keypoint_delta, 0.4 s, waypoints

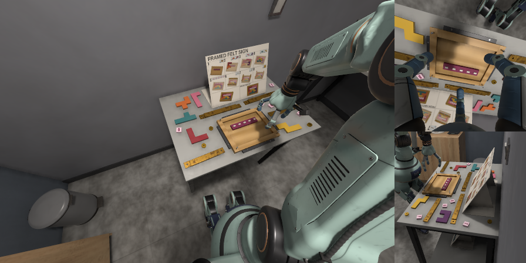R 337 482 381, 0 100 0, -100 0 -8, 105, tips 0 -64 147, 51 29 147, -51 29 147. Base. Camera 656, 0 85 53, 100 0 0

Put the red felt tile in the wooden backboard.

R411500510467501493529499507t500513500i484490500m516490500
